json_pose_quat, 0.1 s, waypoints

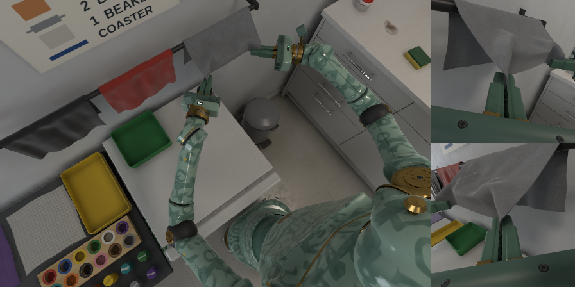R 660 -219 1159, 69 73 -6, 73 -69 -1, 2. L 656 -25 1164, 68 -73 -5, -73 -68 0, 2. Base. Camera 299 198 1795, 25 -18 -95, -57 -82 0
{"right": {"position": [0.660, -0.219, 1.159], "rotation": [0.274, -0.671, -0.286, -0.627], "gripper": 0.002}, "left": {"position": [0.656, -0.025, 1.164], "rotation": [0.275, 0.666, -0.289, 0.630], "gripper": 0.002}, "base": [0.000, 0.000, 0.000]}

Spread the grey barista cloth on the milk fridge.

{"right": {"position": [0.653, -0.219, 1.174], "rotation": [0.268, -0.675, -0.286, -0.625], "gripper": 0.000}, "left": {"position": [0.649, -0.024, 1.179], "rotation": [0.281, 0.663, -0.288, 0.631], "gripper": 0.004}, "base": [0.000, 0.001, 0.000]}
